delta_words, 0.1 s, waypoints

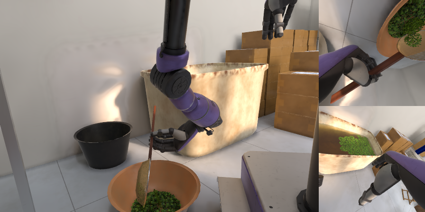R 554 -55 1058, 0 100 0, 20 0 98, 168, tips 26 -18 216, 37 182 218, 7 183 219, -22 184 213, -49 181 180. L -55 455 1042, -98 -17 -11, 20 -94 -29, 34, tips 27 -51 218, 37 -112 219, 7 -111 219, -22 -109 213, -48 -110 191. Camera 683, -1 25 97, 100 6 0

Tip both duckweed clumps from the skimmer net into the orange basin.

R left 1 near 1 tipaway 0 L right 8 down 1 away 1 cw 1 close 14t497473492i499516496m500509496r500502499
